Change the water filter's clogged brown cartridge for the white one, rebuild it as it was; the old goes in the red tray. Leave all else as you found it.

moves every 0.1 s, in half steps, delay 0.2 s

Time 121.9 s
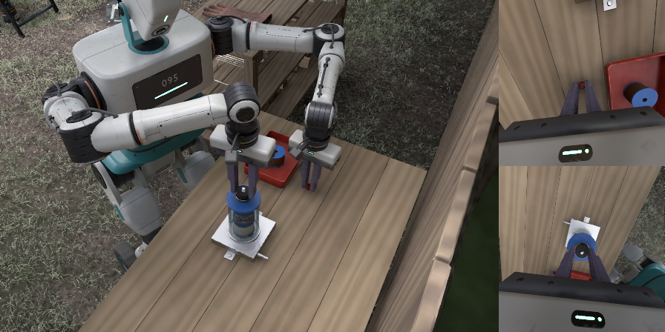C547 R498712418501600500424500566032e424656408 L543755456500600500415500553015e557686530

R500502500500616500500
R500502500500618500500e495478514
R500502500500618500500
R500502500500616500500
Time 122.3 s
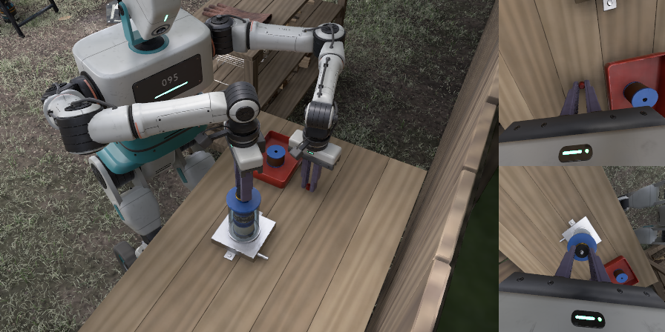C547 R498713418500600500504500600032e423652411 L543755456500600500415500553015e557686530

R500502500500616500500
R500502500500616500500e498476516
R500502500500616500500
R500502500500616500500
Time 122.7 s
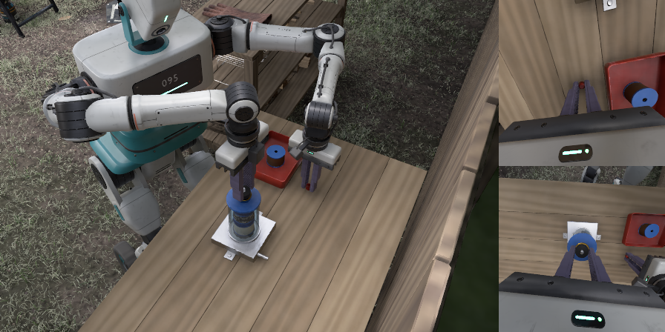C547 R498713418500600500574500567032e423647414 L543755456500600500415500553015e557686530

R500502500500616500500
R500502500500616500500e499476522
R500502500500616500500
R500502500500616500500
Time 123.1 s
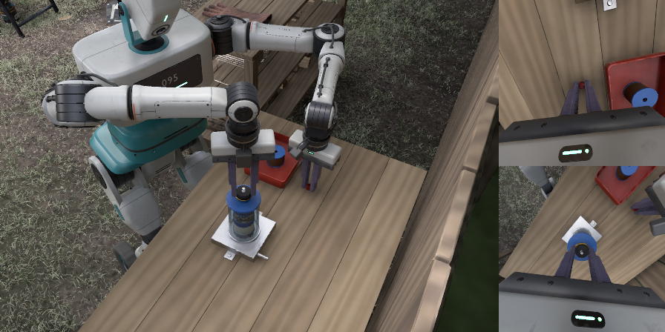C547 R498713418500600500599500485032e423642418 L543755457500600500415500553015e557686530

R500502500500608500500
R500502500500566500500
R500500500500522500500
hold
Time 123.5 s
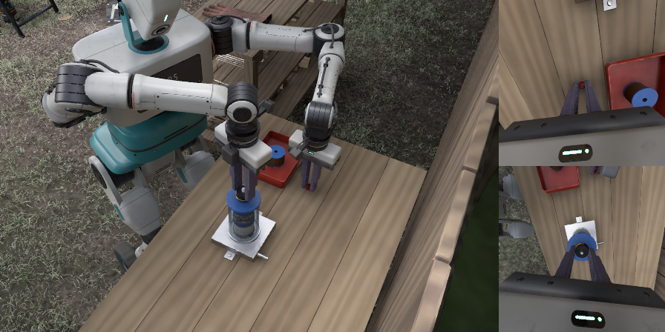C547 R498713418500600500554500416032e423638422 L543755457500600500415500553015e557686530

hold
R500500500500496500512 L500498500
R500500500500484500500 L500494500
R500502500500448500500e498506493 L500488500
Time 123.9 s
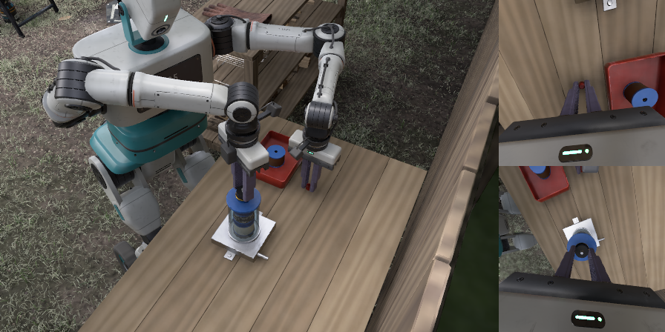C547 R498713418500600500554500416032e423638422 L543755456500600500415500553015e557686530

R500502500500412500500 L500482500
R500500500500396500500 L500476500
R498498499500394500500 L500470500
R500500500500394500500 L500454500
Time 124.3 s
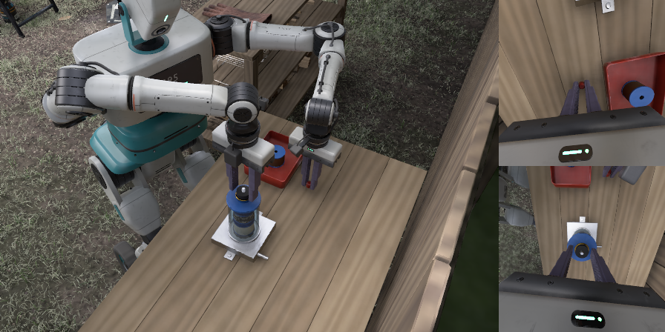C547 R498713418500600500591500459044e423641419 L543751456500600500415500553015e557684530

R500500500500394500500 L500434500
R500500500500392500500 L500416500e494460495
R500500500500392500500 L501404498e490452493
R500500500500394500500 L501398498
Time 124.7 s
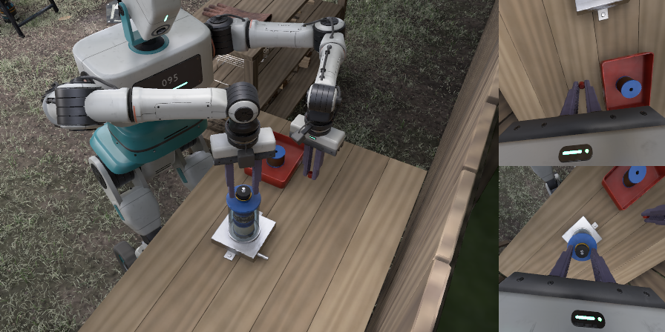C547 R498713418500600500592500539044e423646414 L543737456500600500416500554015e556678530

R500500500500394500500e500516487 L500398500
R500502500500394500500 L500406500
R500500500500394500500 L500420500e482448494
R500500500500394500500 L500444500e482450501
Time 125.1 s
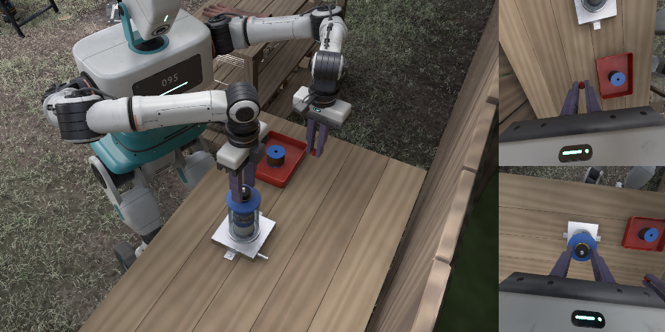C547 R498713418500600500534500594044e423650411 L543715456500600500416500553015e554668528

R500500500501394498500 L500466500e487468500
R500500500500392500500 L500486500
R500500500500392500500
R500502500500394500500e504512495
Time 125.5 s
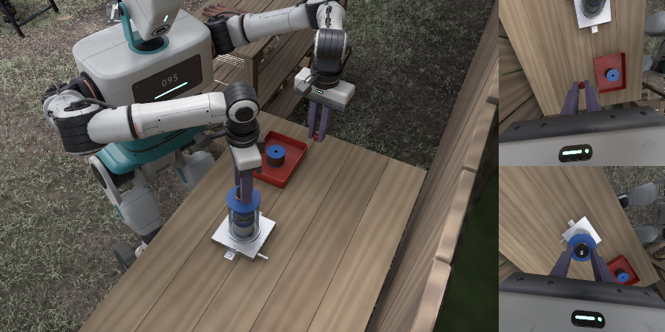C547 R498713418501600500454500589044e424655409 L543706456500600500415500553015e551661528

R500502500500394500500
R500500500499394502500
R500500500499394502500
R502500501500394500500
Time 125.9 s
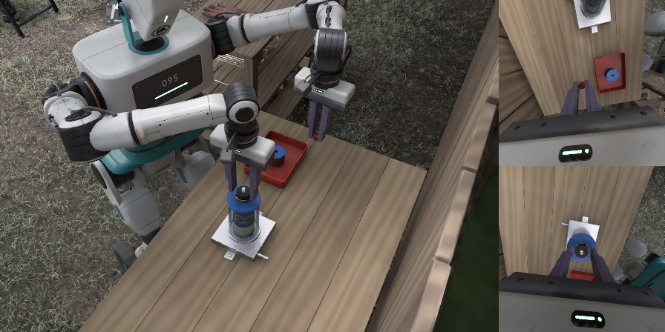C547 R498713418500600500404500527044e424658407 L543706456500600500415500553015e551661528

R500500500500392500500
R500500500500392500500
R500500500500394500500e504508498
R500500500500394500500
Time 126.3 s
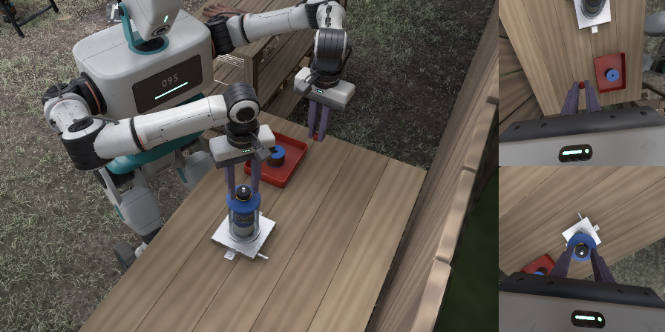C547 R498713418500600500415500447044e425662406 L543706456500600500416500553015e551661528

R500500500500402500483
R500500500499442502500
R500500500499490502500
R500500500500544500500
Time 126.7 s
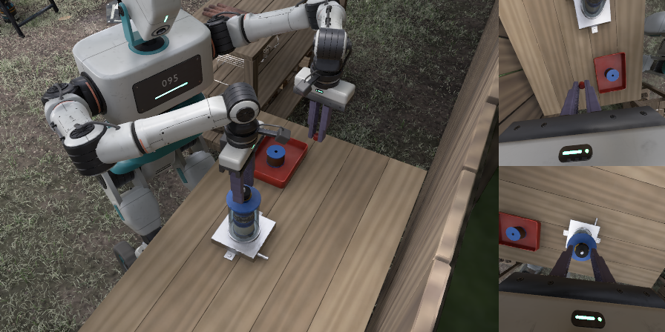C547 R498713418500600500466500406033e426664406 L543706456500600500415500553015e551661528

R500500500500588500500
R500500500500606500500
R500500500500608500500e494480505
R500500500500606500500
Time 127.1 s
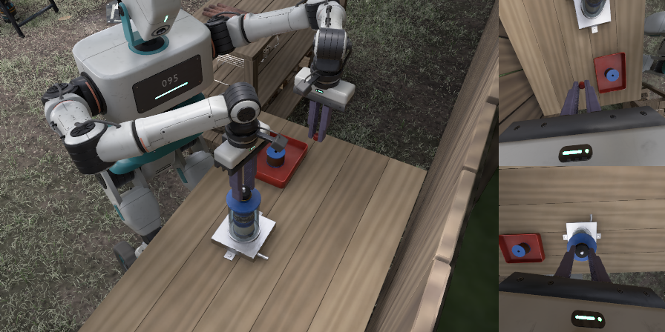C547 R498713418500600500422500438033e426663406 L543706456500600500415500553015e551661528

R500500500500606500500
R498500499500608500500
R498500499500608500500
R498500499500608500500
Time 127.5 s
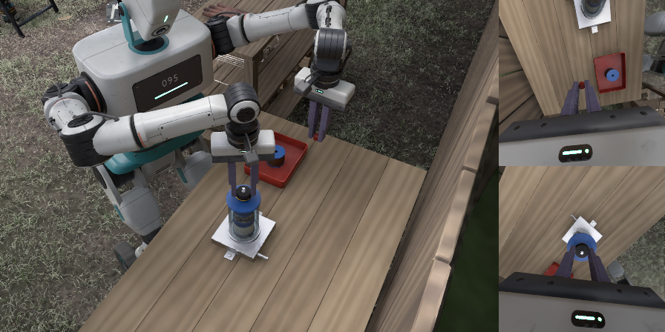C547 R498713418500600500401500515033e425659407 L543706456500600500416500553015e551661528

R498500499500608500500e497480508
R498500499500606500500
R498500499499606502500
R498500499499608502500
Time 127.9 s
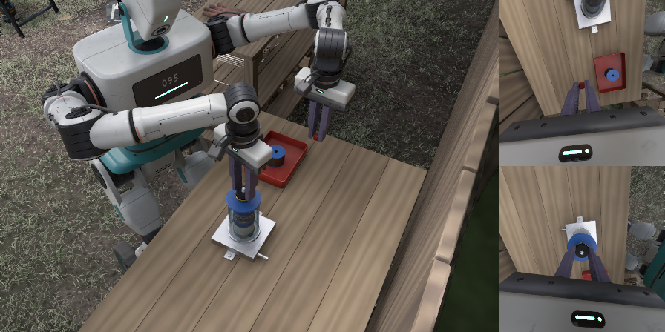C547 R498713418501600500453500588033e424655409 L543706456500600500415500553015e551661528

R498500499500608500500e496478512
R497500500500606500500
R497500500500606500500
R497500500500608500500
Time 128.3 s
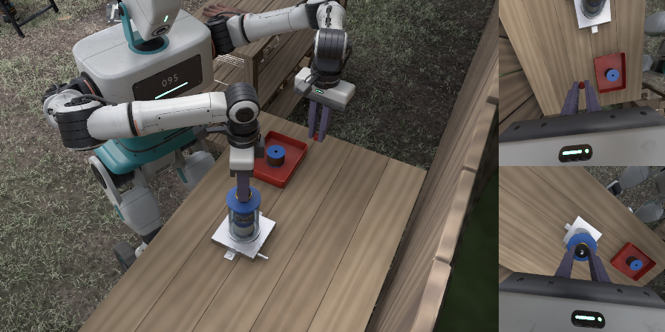C547 R498713418501600500523500597033e423651411 L543706456500600500415500553015e551661528

R497500500502608501500
R499500502502606501500e500478517
R499500502502606501500
R499500502500608500500
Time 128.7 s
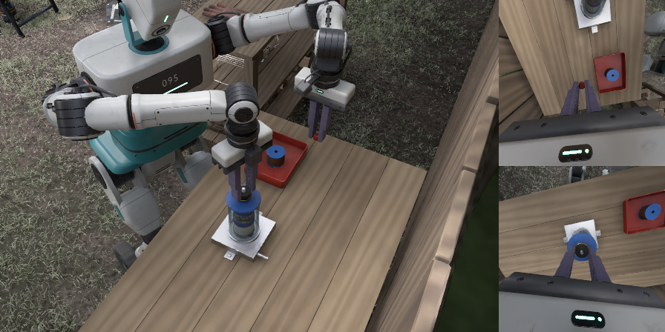C547 R498713418500600500587500549033e423647414 L543706456500600500415500553015e551661528

R500500500500608500500
R498500499500608500500
R498500499499604502500
R500500500500472500500
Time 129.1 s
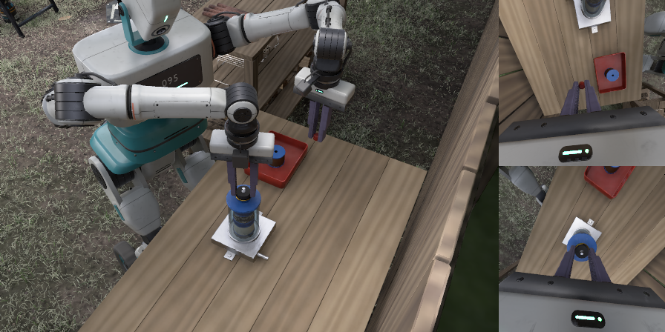C547 R498713418501600500592499461034e422642417 L543706456500600500415500553015e551661528

hold
hold
hold
hold
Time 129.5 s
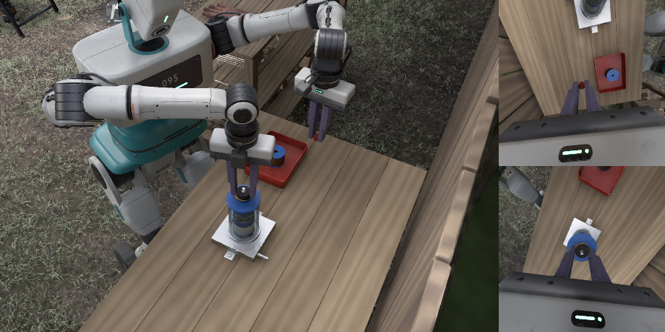C547 R498713418501600500598499480032e422644416 L543706456500600500416500553015e551661528

R500500500500498500520
hold
hold
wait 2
R500500500500498500500
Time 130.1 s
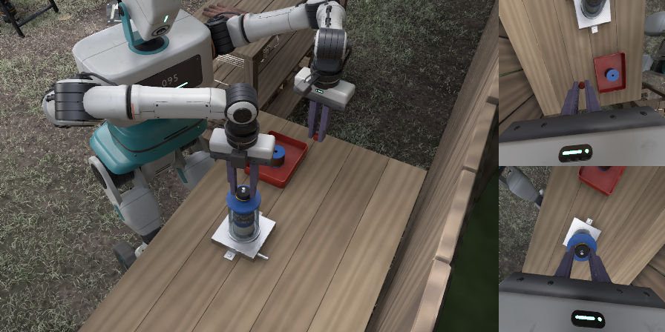C547 R498713418501600500598499481052e422644416 L543706456500600500416500553015e551661528

R500498500 L498498499
R497490500 L494494495
R491480496 L487490488
R476470489 L471488476500498500500
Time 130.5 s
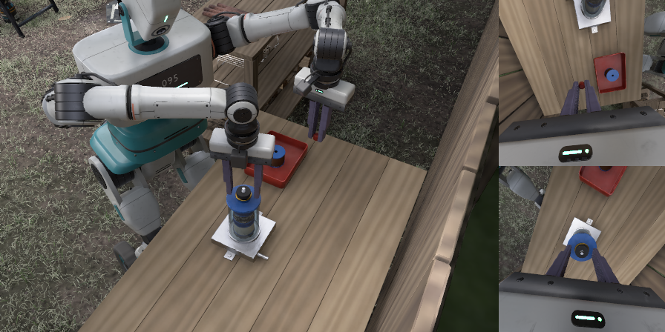C547 R498712418501600500598499482052e422643416 L543705456500600500416500554015e550661527

R457466480 L454490461
R436470472 L439492447500498500500
R422474464e425484484 L428496439500496500500e464484438
R416478462 L425498437e458482436
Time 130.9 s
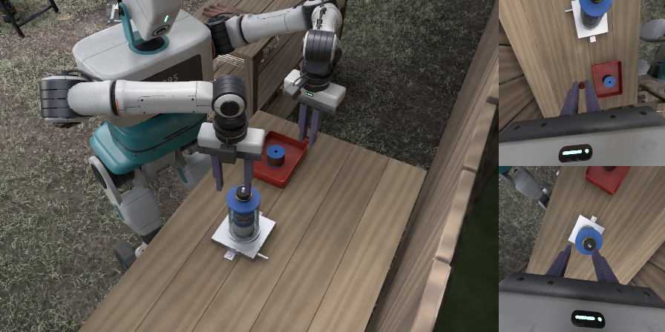C547 R486705413501600500598499482052e413640414 L531703446500600500415500552015e546659518

R413480463 L427496438498496499500e455488436
R412482461 L427498438497496500500e452492437
R413482463 L425500437499496502500e445494437
R422484467 L427498438e439494437
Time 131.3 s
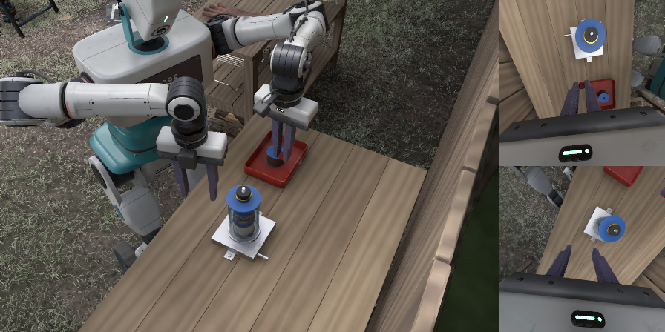C547 R467700404501600500598499482052e394639411 L514703432500600500413500549015e536655503

R438486473 L431500441498498499500
R459490482 L444508451497498500500
R477496488498500503500 L459514464499498502500
R491498496 L477514478
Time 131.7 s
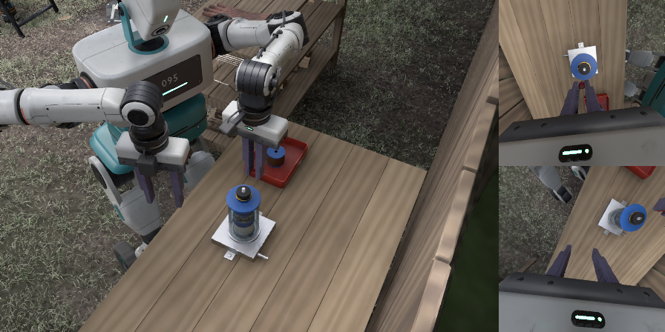C547 R455698399501600501598499482052e381641409 L501703421500600500412500548015e522655490

L490512490
L497506498
hold
hold
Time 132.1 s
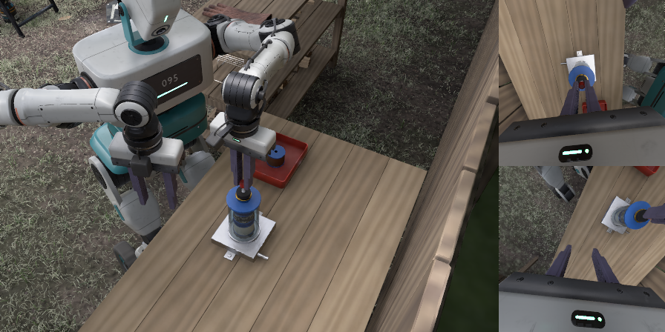C547 R454697399500600499598500482052e380641409 L498706418500600500412500547015e520657487

L500502500
L501506498
L501508498
L500510500
L500512500
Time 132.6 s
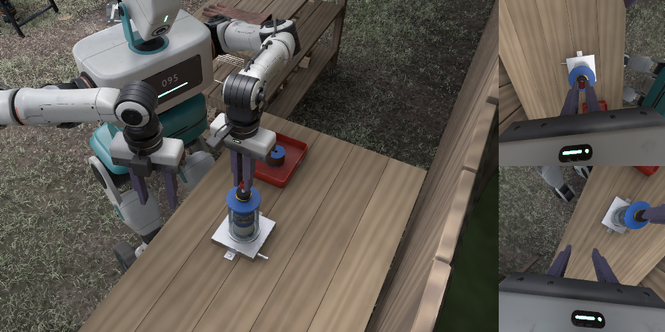C547 R454697399500600499598500482052e380641409 L498707418500600500412500547015e520657487

L500510500
L500510500
L500510500
L500510500
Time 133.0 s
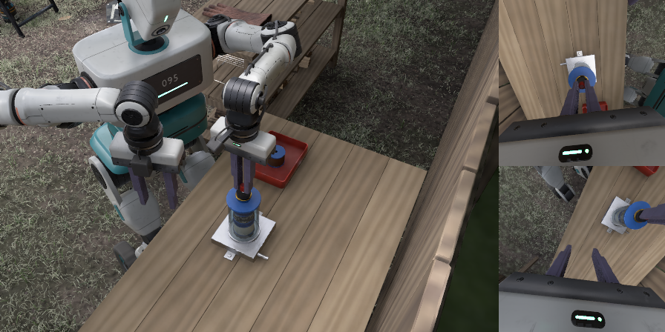C547 R454697399500600499598500482052e380641409 L498709418500600500412500547015e521658487

L500514500
L500518500
L500522500
L500526500
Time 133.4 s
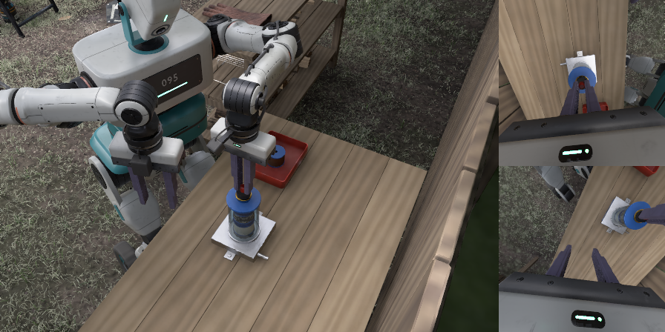C547 R454697399500600499598500482052e380641409 L498709418500600499412500547015e521659488

L500530500e504506501
L501502498500500500500e500500497
L501502498503500500500
hold
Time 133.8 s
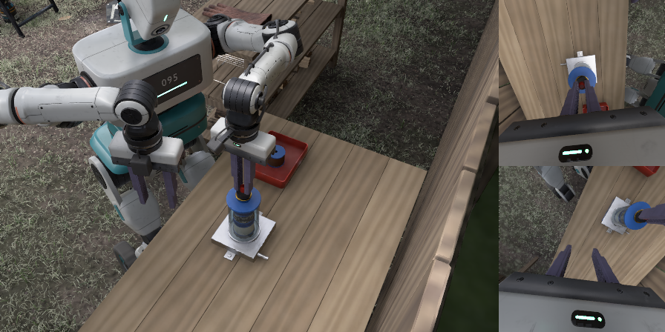C547 R454697399500600499598500482052e380641409 L498709418500600499412501547015e521659488

hold
hold
hold
L500498500
L500496500
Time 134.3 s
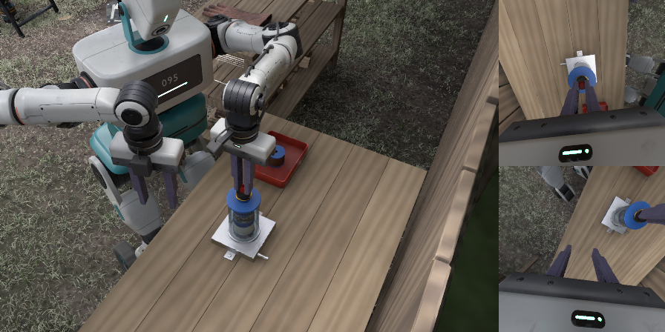C547 R454697399500600499598500482052e380641409 L498709418500600500412500547015e521659487

hold
hold
L500500500
hold
hold
hold
L500500500500500500535
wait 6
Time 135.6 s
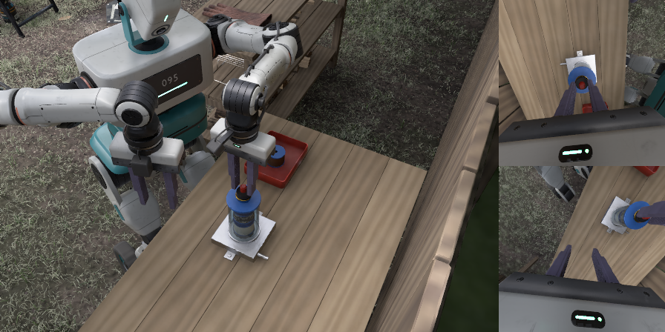C547 R454697399500600499598500482052e380641409 L498709418500600500412500547050e521659487

hold
L502498501
L506490505
L513482512
L529478524
L545476536
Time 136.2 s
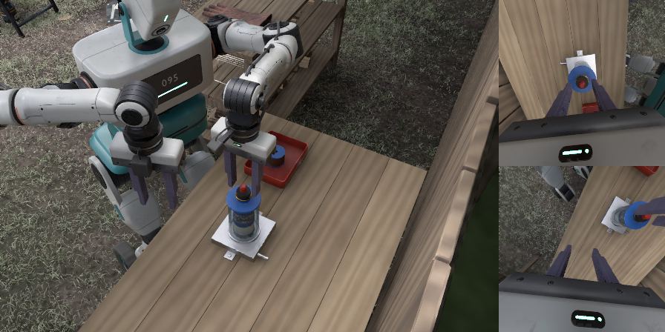C547 R454697399500600500598500482052e380641409 L499708419500600500412500547050e522658489

L560478550
L567480557e551490555
L570480560e547490560
L569480561e541482566
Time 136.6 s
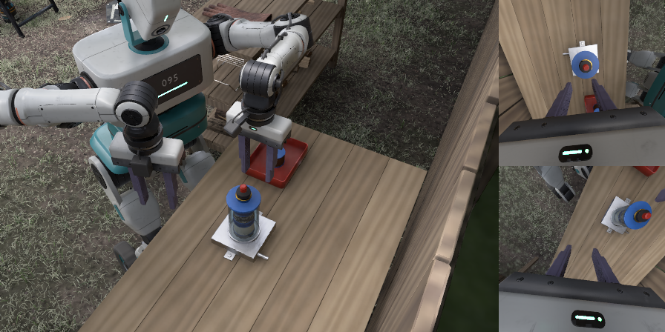C547 R454697399500600500598500482052e380641409 L512702430500600499412501547050e533656499

L570482560e534482565
L570482560e532490561
L570482560e525486564
L567480557e519486559
